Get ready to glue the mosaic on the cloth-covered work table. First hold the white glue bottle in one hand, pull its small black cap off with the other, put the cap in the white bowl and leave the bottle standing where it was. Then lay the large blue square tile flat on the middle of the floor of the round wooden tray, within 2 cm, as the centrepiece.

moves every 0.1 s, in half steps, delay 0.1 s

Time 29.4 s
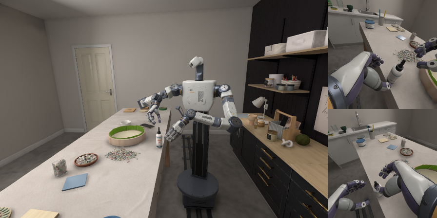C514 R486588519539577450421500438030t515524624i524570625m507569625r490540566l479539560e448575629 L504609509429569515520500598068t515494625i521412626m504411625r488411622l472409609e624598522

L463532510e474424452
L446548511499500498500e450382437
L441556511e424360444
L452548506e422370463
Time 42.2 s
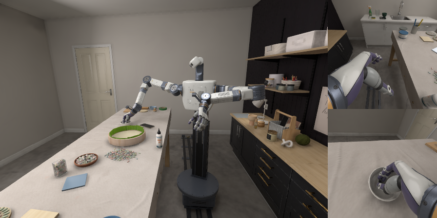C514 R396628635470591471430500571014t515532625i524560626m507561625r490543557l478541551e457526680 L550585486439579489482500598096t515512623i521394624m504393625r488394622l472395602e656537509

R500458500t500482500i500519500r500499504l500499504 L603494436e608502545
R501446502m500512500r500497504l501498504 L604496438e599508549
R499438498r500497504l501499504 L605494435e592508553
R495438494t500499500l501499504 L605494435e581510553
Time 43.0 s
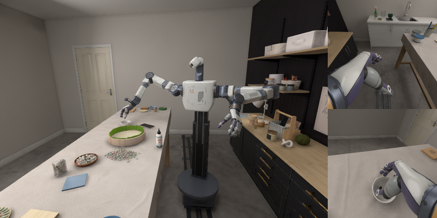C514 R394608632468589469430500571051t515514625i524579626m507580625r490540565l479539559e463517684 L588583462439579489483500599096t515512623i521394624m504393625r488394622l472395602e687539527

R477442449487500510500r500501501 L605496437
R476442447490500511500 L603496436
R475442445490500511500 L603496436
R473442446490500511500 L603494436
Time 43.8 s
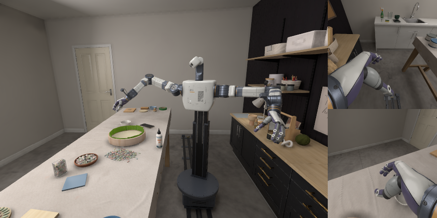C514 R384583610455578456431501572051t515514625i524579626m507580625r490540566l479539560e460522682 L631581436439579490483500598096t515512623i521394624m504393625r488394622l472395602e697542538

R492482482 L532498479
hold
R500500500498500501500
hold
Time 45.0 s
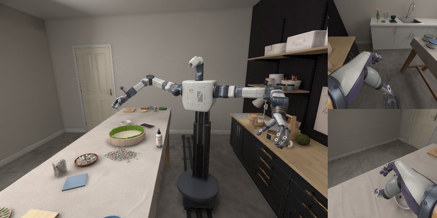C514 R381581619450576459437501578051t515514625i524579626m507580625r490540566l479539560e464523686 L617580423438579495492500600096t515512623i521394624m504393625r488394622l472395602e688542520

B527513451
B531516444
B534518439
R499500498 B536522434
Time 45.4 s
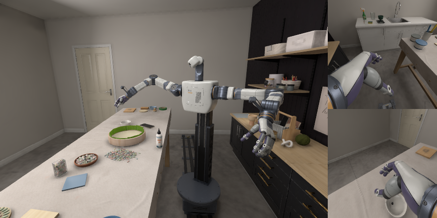C514 R382581637444576468450501587051t515514625i524579626m507580625r490540566l479539560e474523690 L583580406438579505508500600096t515512623i521394624m504393625r488394622l472395602e669542491

B538527430
B540530426
B542534422
B541539419
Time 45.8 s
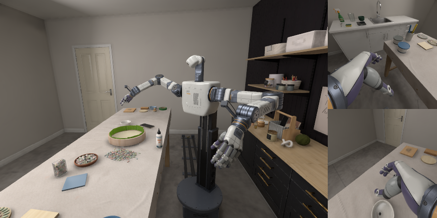C514 R392581660438576481471501596051t515514625i524579626m507580625r490540566l479539560e493523691 L537580390441579518530500595096t515512623i521394624m504393625r488394622l472395602e639542454

B540543418
B538546416
B535549415
B532550415
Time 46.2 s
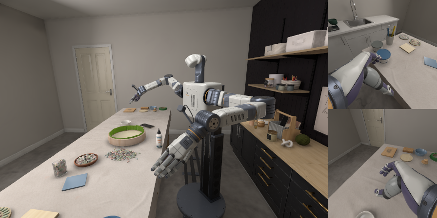C514 R414581679436576496495501600051t515514625i524579626m507580625r490540566l479539560e520523684 L487581381448579533553500585096t515512623i521394624m504393625r488394622l472395602e602542418

B529552416
B524552419
B520552419
B516550422
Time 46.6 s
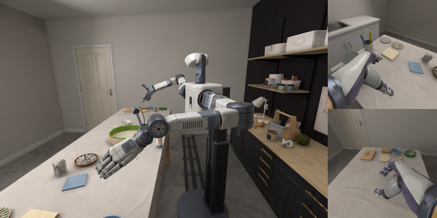C514 R446581691437576512520501598051t515514625i524579626m507580625r490540566l479539560e550523670 L443581385457579544572500569096t515512623i521394624m504393625r488394622l472395602e564542392

B513549425
B509546429
B505542434
B503538438
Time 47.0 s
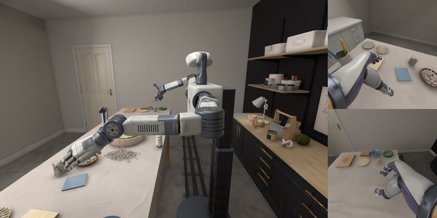C514 R481581695441576526541501591051t515514625i524579626m507580625r490540566l479539560e578523652 L412581397468579553585500552096t515512623i521394624m504393625r488394622l472395602e532542378

B502534444
B500529450
B498525456
B498521463
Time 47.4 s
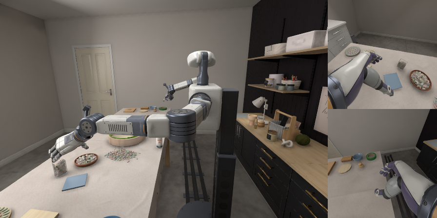C514 R508581695446576535554501584051t515514625i524579626m507580625r490540566l479539560e598523637 L395581410476579557592500539096t515512623i521394624m504393625r488394622l472395602e510542373

B499517470
B498512478
B498508484
B500504492
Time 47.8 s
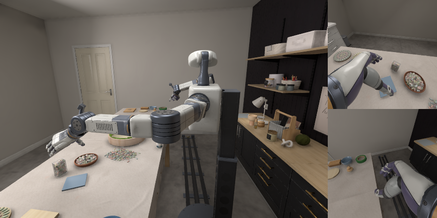C514 R522580693448576539560501580051t515514625i524579626m507580625r490540566l479539560e607523630 L389581418480579558595500532096t515512623i521394624m504393625r488394622l472395602e501542372

hold
hold
hold
hold
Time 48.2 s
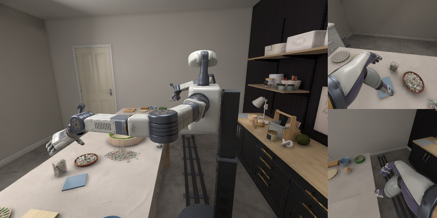C514 R523581694449577539561501580051t515514625i524579626m507580625r490540566l479539560e608523629 L388581419480579558595500532096t515512623i521394624m504393625r488394622l472395602e500542373

hold
Lm500502500
Li498500500m500520499r500509502l500503502
Li496500500m501544486r500542494l501521507
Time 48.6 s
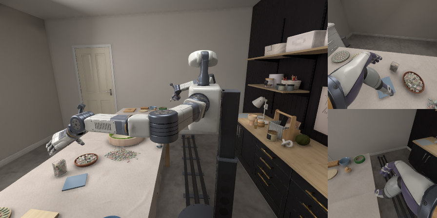C514 R523581693449577539561501579051t515514625i524579626m507580625r490540566l479539560e608523629 L388581418480579559595500532096t515512623i521394624m504399625r488395622l472396602e500542373

Li495500500m502555462r502564467l506554497
Li496501500m502541456r503551447l507562469
Lm502518469r502523457l504539452
Lm501504487
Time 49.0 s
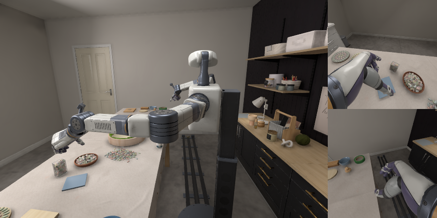C514 R523581693449577539561501579051t515514625i524579626m507580625r490540566l479539560e608523629 L388581418480579558595500532072t515512623i515395624m506456581r490460575l478462576e500542373

Lm500501494l500499484
Lt500502500m500500495r500499495l501500496
Lt500507497m500500497
hold
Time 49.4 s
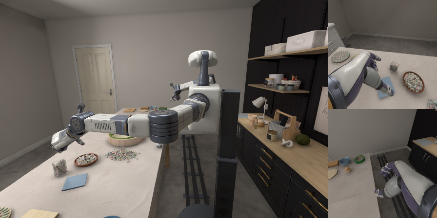C514 R523581693449577539561501580051t515514625i524579626m507580625r490540566l479539560e608523629 L388581418480579558595500532074t515515622i515395624m506457575r490460567l479461560e500542373

hold
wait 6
L497520503493500499500
L496546506485500496500
L492576512474500492500
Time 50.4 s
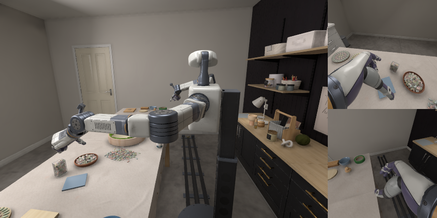C514 R523581693449577539561501579051t515514625i524579626m507580625r490540566l479539560e608523629 L388583419481581556595500532079t515519620i515395624m506457575r490460567l479461560e499542373

L489596514466498489500
L487608515464498488500
L488610517462498489500
L490612516462498489500e444508545
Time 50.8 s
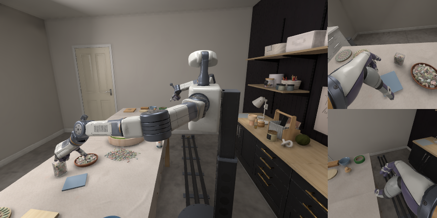C514 R523581693449577539561501579051t515514625i524579626m507580625r490540566l479539560e608523629 L386603420487592537595500532079t515519620i515395624m506457575r490460567l479461560e490543379

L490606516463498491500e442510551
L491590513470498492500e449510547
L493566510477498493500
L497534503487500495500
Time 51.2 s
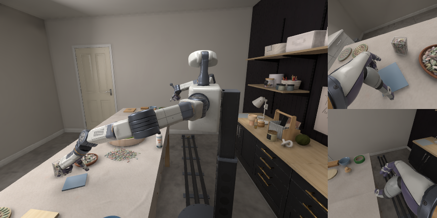C514 R523581693449577539561501579051t515514625i524579626m507580625r490540566l479539560e608523629 L385621422493598517594501533079t515519620i515395624m506457575r490460567l479461560e481545387

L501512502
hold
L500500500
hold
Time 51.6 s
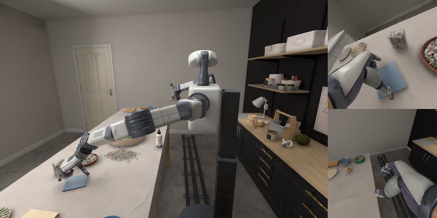C514 R523581693449577539561501579051t515514625i524579626m507580625r490540566l479539560e608523629 L384625422495599511594501533079t515519620i515395624m506457575r490460567l479461560e478546390

hold
L511502491
L524504480
L532506474501498502500
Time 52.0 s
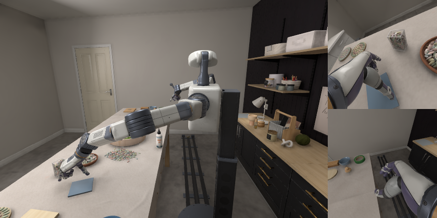C514 R523581693449577539561501579051t515514625i524579626m507580625r490540566l479539560e608523629 L385626422495599511594501533079t515519620i515395624m506457575r490460567l479461560e479546389

L530506475
L519504485
L506502495
hold
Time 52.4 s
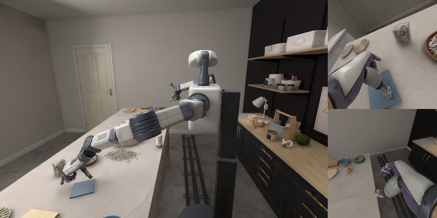C514 R523581693448576539561501580051t515514625i524579626m507580625r490540566l479539560e608523629 L390627418494599511594502534079t515519620i515395624m506457575r490460567l479461560e484546384

hold
hold
L518500487
L536500473499498498500
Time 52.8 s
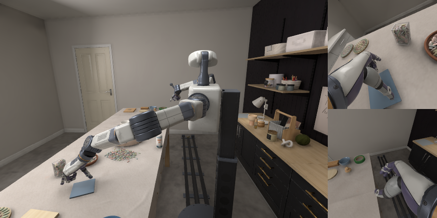C514 R523581693449577539561501579051t515514625i524579626m507580625r490540566l479539560e608523629 L390627418494599511594502533079t515519620i515395624m506457575r490460567l479461560e485546383

L548498465
L545498469500498500500
L530500480
hold
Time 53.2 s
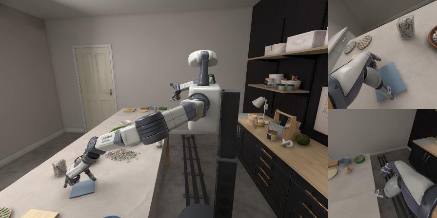C514 R523581693448576539561501580051t515514625i524579626m507580625r490540566l479539560e608523629 L398626412494599511594502535079t515519620i515395624m506457575r490460567l479461560e491546378

hold
hold
hold
L502506499
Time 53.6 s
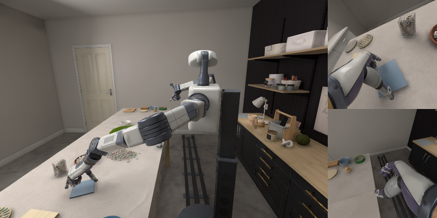C514 R523581693449577539561501579051t515514625i524579626m507580625r490540566l479539560e608523629 L400627411494599511594502535079t515519620i515395624m506457575r490460567l479461560e493546377

L501514497
L499526498
L497530499
L497528499
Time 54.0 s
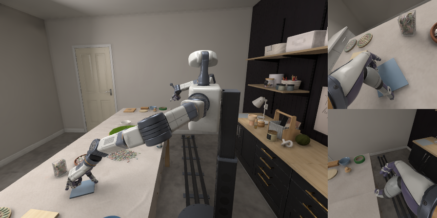C514 R523581693449577539561501579051t515514625i524579626m507580625r490540566l479539560e608523629 L400630411494599511594502535079t515519620i515395624m506457575r490460567l479461560e492548378

L500522500
hold
L502510499499500498500t499500500
hold
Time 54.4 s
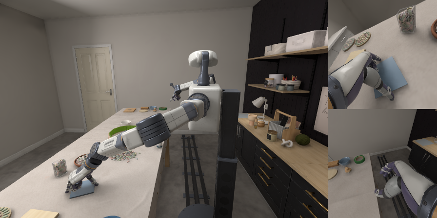C514 R523581693448576539561501579051t515514625i524579626m507580625r490540566l479539560e608523629 L400632411494599511594502535080t515520620i515394623m506457575r490460567l479461560e491548379

hold
hold
L501508497t501492504i500511502
hold
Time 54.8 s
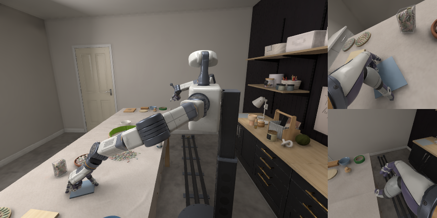C514 R523581693448577539561501579051t515514625i524579626m507580625r490540566l479539560e608523629 L399633411494599511594502535080t514520619i515394623m506457575r490460567l479461560e491548379

L501506497i500511502
Li500511502
Li500511502
L502506499
Li500510501
L501506497
Li500509501
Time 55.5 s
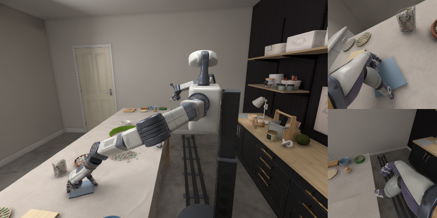C514 R523581693448576539561501579051t515514625i524579626m507580625r490540566l479539560e608523629 L399632411494599510594502535073t515517621i515403624m506457575r490460567l479461560e491548378

Li500510501
L502506499
Lt500493503i500507502
Lt500487504i501512502m500500498r500500498l500499498
Lt500481505i501519501m500500497r500500497l501500497
L501506497t500479505i501521501m500500497r500500497l501500497
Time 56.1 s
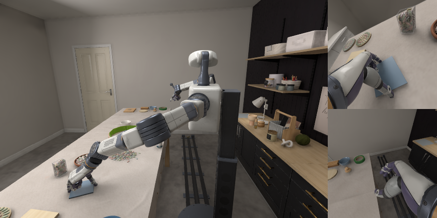C514 R523581693448576539561501579051t515514625i524579626m507580625r490540566l479539560e608523629 L400632411494599510594502535070t515515622i515404625m506457573r490460566l479461559e491548378

L499506498i501521501m500500497r500500497l501500497
Lm500500497r500500497
Lm500500497r500500497l500500498
Lm500500497r500500497l500500498
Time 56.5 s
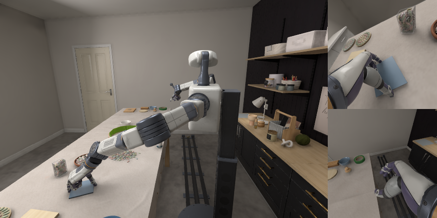C514 R523581693448576539561501579051t515514625i524579626m507580625r490540566l479539560e608523629 L399632411494599511594502535069t515514622i515405625m506457569r490460562l479461556e491548378

hold
Lm500500497r500499497l500499498
L499502498500500500500
Lm500500497r500499498l500499498
L502502499
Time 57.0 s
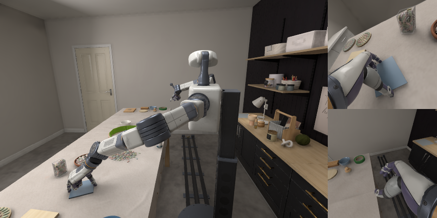C514 R523581693449577539561501579051t515514625i524579626m507580625r490540566l479539560e608523629 L399632411494599510594502535069t515515622i514405625m506456565r490459558l479460552e491548378

L502502499m500499498r500499499l500499499
hold
L500500500
L500500500499500498500r499499499l500499499
L500496500
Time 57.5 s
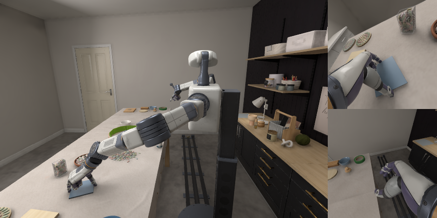C514 R523581693449577539561501579051t515514625i524579626m507580625r490540566l479539560e608523629 L400632411494599510594502535069t515514622i515405625m506455563r490458557l478459551e491548378

L500494500
L500486500
L500480500
L500474500
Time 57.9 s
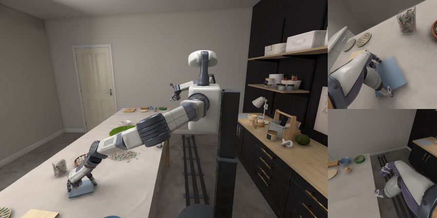C514 R523581693449577539561501580051t515514625i524579626m507580625r490540566l479539560e608523629 L400630411495599510594502535069t515515622i515405625m506455563r490458556l478458551e492547378

L500470500
L500466500
L500466500
L500478500
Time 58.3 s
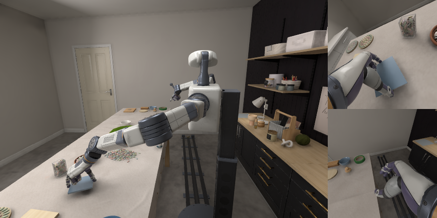C514 R523581693449577539561501580051t515514625i524579626m507580625r490540566l479539560e608523629 L400624411495599510594502535069t515515622i515405625m506455563r490458556l478458551e494546376

hold
L500498500
hold
hold
L500480511500502500500
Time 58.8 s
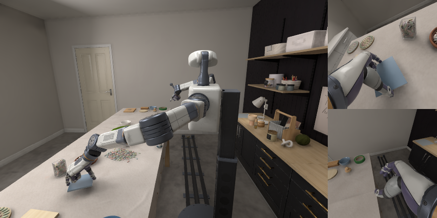C514 R523581693449577539561501579051t515514625i524579626m507580625r490540566l479539560e608523629 L400623411495599510594501535069t515515622i515405625m506455563r490458556l478458551e494546376

L504458524500506500500
L507436549500510500500
L512428569502512499500
L512432589500512500500
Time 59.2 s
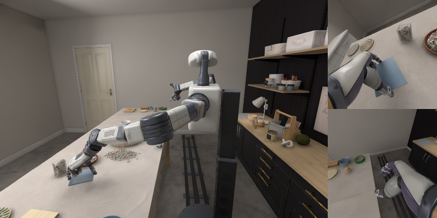C514 R523581693449577539561501579051t515514625i524579626m507580625r490540566l479539560e608523629 L400614417495599510595502530069t515515622i515405625m506455563r490458556l478458551e494544376

L516448598500514500500
L515468601500520500500e472484521
L514482595502526499500e470482525
L514492599502526499500e465488529
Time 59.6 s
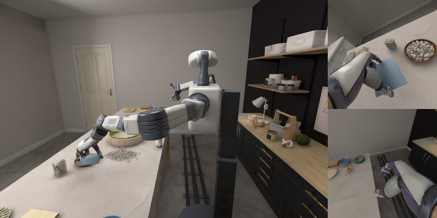C514 R523581693449577539561501579051t515514625i524579626m507580625r490540566l479539560e608523629 L403604436496599511598502519069t515515622i515405625m506455563r490458556l478458551e489541380

L516498607500522500500e457492537
L518502613500518500500e451494546
L516498613500516500500
L516498613502516499500
